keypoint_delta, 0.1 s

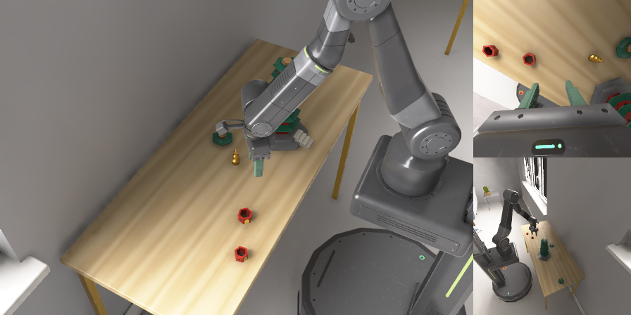R 51 1011 896, 0 100 0, -20 0 98, 54. Base. Camera 1852, 0 74 67, 100 0 0

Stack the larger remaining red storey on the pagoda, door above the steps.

R487536463502499500498499499
